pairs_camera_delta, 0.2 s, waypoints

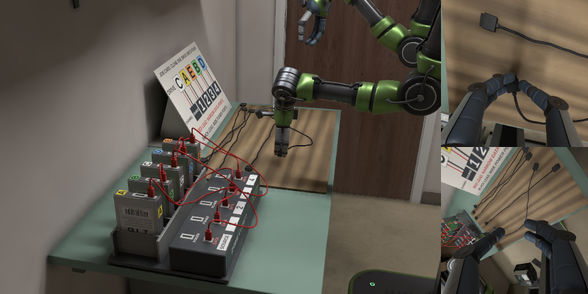R 290 -364 1625, -32 92 22, 71 7 70, 32, tips 0 -25 146, 12 24 147, -12 24 147. L 184 7 1473, -3 92 39, 10 -39 92, 11, tips 0 15 145, 12 -8 147, -12 -18 147. Base. Camera 690, -2 -90 -43

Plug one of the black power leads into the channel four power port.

R: position x=+0 y=+0 z=+0 grip=+1 thumb thumb_x=+0 thumb_y=+0 thumb_z=+0 index index_x=+0 index_y=-1 index_z=+0 middle middle_x=+0 middle_y=+0 middle_z=+0 | L: position x=+0 y=-10 z=-5 rotation rx=-0.1 ry=+0.0 rz=+0.0 grip=-11 thumb thumb_x=+0 thumb_y=-7 thumb_z=-3 index index_x=+0 index_y=+0 index_z=-1 middle middle_x=+0 middle_y=+14 middle_z=-5 | base forward=+0 left=+0 turn_left=+0.0
